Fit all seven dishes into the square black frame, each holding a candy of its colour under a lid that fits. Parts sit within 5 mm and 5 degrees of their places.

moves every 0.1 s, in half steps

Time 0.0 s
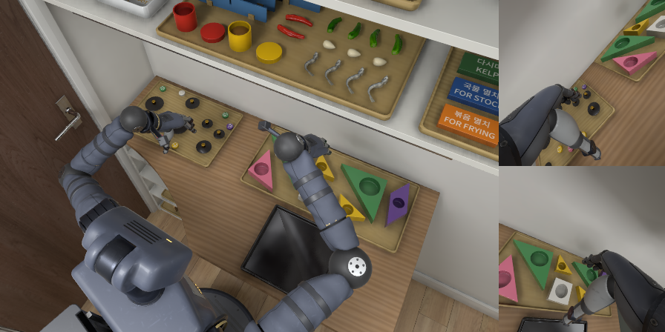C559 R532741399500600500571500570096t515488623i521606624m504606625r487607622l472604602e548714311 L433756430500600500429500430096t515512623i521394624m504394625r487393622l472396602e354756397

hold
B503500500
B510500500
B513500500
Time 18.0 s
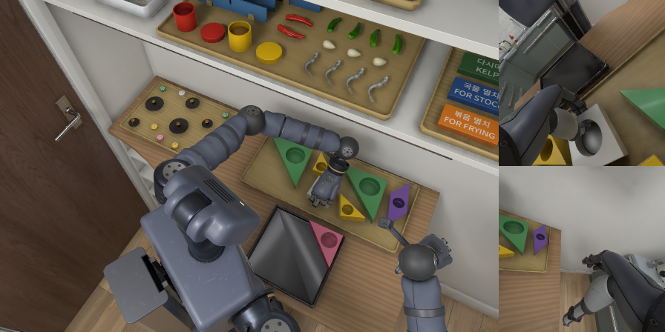C559 R597741324500600500584500554096t515488623i521606624m504606625r487607622l472604602e576720234 L548797394500600500558500581010t515465624i524440625m506441626r490460563l479461557e492736433

hold
Lr500500497l500499498
Lr500500497l500500498
L500494500
L500472500r500499497l500499498e501480504
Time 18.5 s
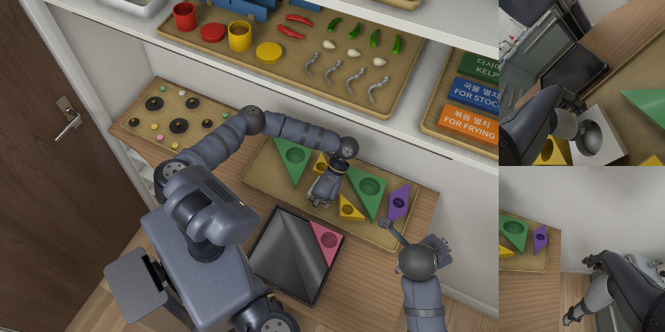C559 R597741324500600500584500554096t515488623i521606624m504606625r487607622l472604602e576720234 L548796394500600500558500581010t515465624i524440625m506441626r491460559l479461553e492736433

L499448499500498500500e500468508
L499434496
L497432486500494500500r499499499l500499499
L493442456500482500500
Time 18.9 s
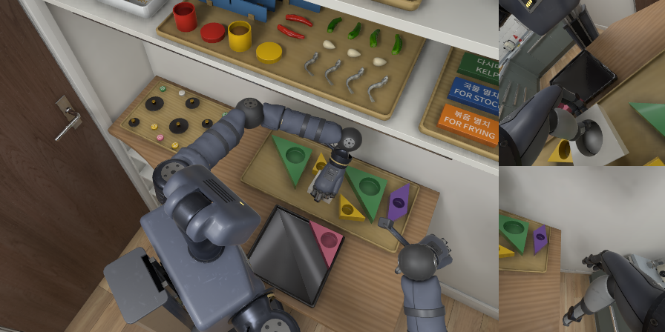C559 R597741324500600500584500554096t515488623i521606624m504606625r487607622l472604602e576720234 L548783392500600500555500584010t515465624i524440625m506441626r490458557l479459552e491730435

L489458424500468500500
L486472404500460500500e493488507
L486482395500456500500r500499499l500499499e494488506
L485492391500454500500e500496500
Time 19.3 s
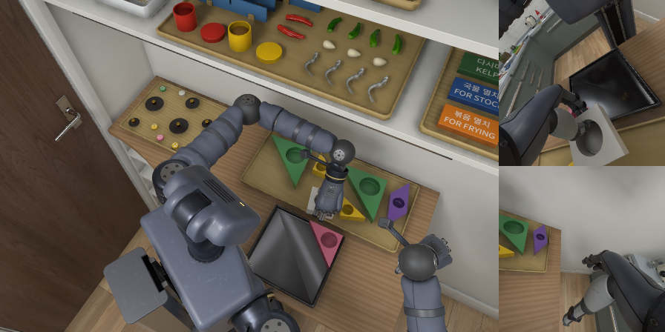C559 R597741324500600500584500554096t515488623i521606624m504606625r487607622l472604602e576721234 L545777371500600501527499596010t515465624i524440625m506441626r490458556l478458551e490727436

L485500391500454500500e508496494
L486508390497454500500e517492489
L485514391499454499500e523494483
L485520397499456499500e531492475
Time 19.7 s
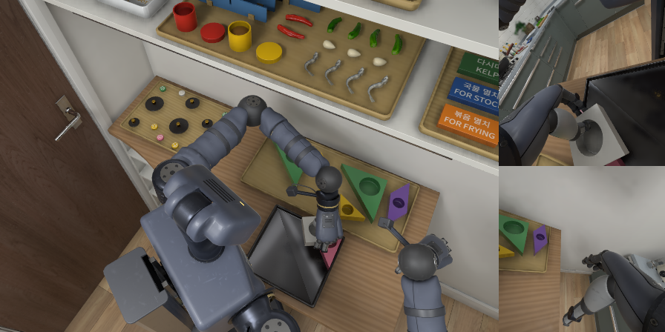C559 R597741324500600500584500554096t515488623i521606624m504606625r487607622l472604602e576720234 L542779347500600501493499600010t515465624i524440625m506441626r490457556l478458551e494726434

L487524405499460499500e537490469
L490522425499470499500e533488473
L493514448499478499500
L496508473
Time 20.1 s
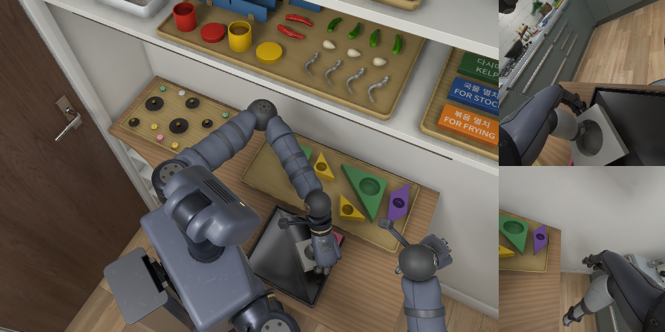C559 R597741324500600500584500554096t515488623i521606624m504606625r487607622l472604602e576720234 L540783333500600500473500596010t516466624i524440625m506441626r490457556l478458551e501723428

hold
hold
hold
L497518500503502500500
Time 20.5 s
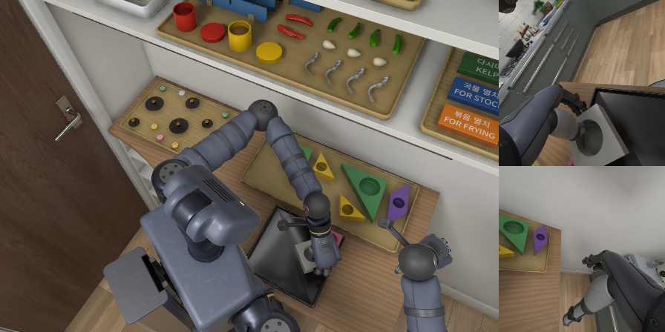C559 R597741324500600500584500554096t515488623i521606624m504606625r487607622l472604602e576720234 L540784333500600500473500596010t516466624i524440625m506441626r490457556l478458551e501723427

L496534499504506499500
L496534499
L499528501501502499500
L501526501
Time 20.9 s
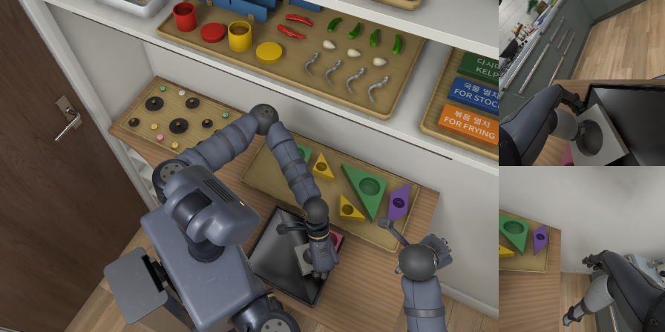C559 R597741324500600500584500554096t515488623i521606624m504606625r487607622l472604602e576720234 L539791333501600502476498597010t516466624i524440625m506441626r490457556l478458551e502727426

L501526501
L501522501
L500518500
L501516499t500481493i498509497
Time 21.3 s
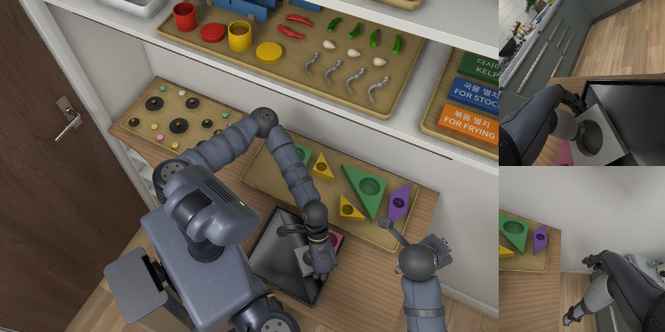C559 R597741324500600500584500554096t515488623i521606624m504606625r487607622l472604602e576720234 L539796333501600502476498597010t516466624i524440625m506441626r490457556l478458551e502730426

L501516499
L501510499
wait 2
L501502501t500490497i500504499m500505498
Lt500501500i500501500m500501500
Lt500502500i500499500m500499500
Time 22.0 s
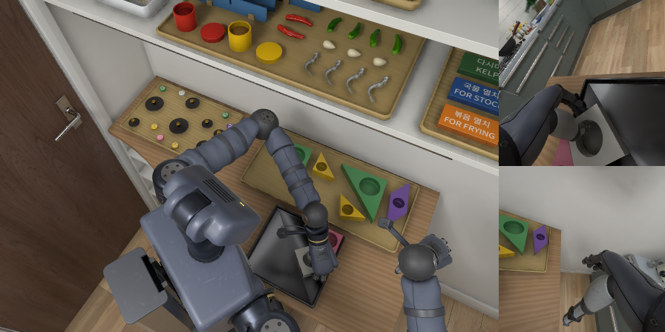C559 R597741324500600500584500554096t515488623i521606624m504606625r487607622l472604602e576720234 L540797333501600502476498597012t515467625i523440625m506441626r490457556l478458551e502731425

Lt500502500i500497500m500497500
Lt500503500i500496500m500496500
Lt500507500i500492500m500491500r500501502l500501501
Li500494500m500493500r500502506l501503503
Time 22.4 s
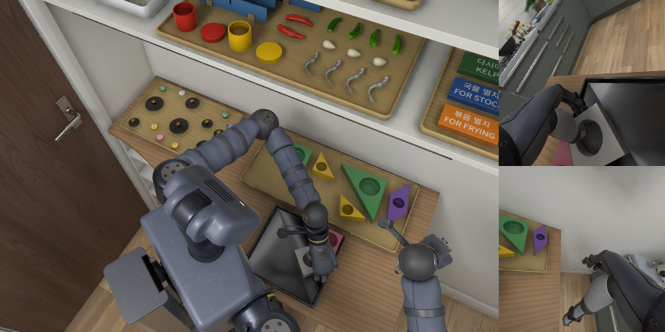C559 R597741324500600500584500554096t515488623i521606624m504606625r487607622l472604602e576720234 L540798333501600502476498597023t515472625i523434625m506434626r490458557l478458551e502732425

Lr500501504l500502504
Lt500501500r500501503l501501506
Lr500501505l501501505
hold
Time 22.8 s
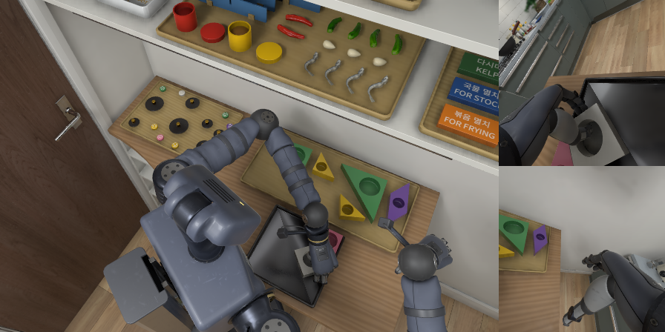C559 R597741324500600500584500554096t515488623i521606624m504606625r487607622l472604602e576720234 L540798333501600502476498597028t515475625i523432625m506431626r490460563l479461558e502732425

Lr500500504l500500502
hold
Ll500500501
Lr500500501
L500486500t500497499m500502499
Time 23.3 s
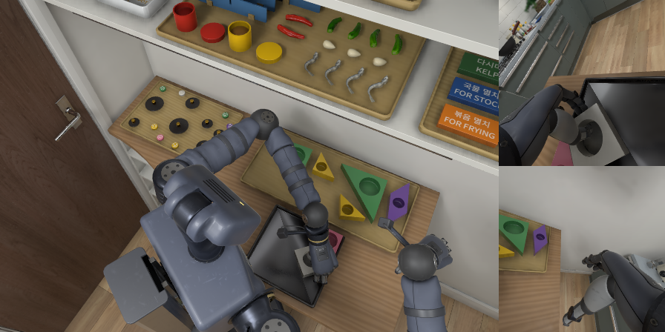C559 R597741324500600500584500554096t515488623i521606624m504606625r487607622l472604602e576720234 L540798333501600502476498597028t515475625i523432625m506431626r490460566l479461559e502732425

L500462500t501493498i500503499m500504498r500500499e501474504
L503448511500494500500t500496500i500503500m500504500r500500501e496462510
L506448531500484500500t500497500i500502500m500501500r499500500e480460525
L510456561500470500500t500492498i500504499m500504499r500500498l500499498
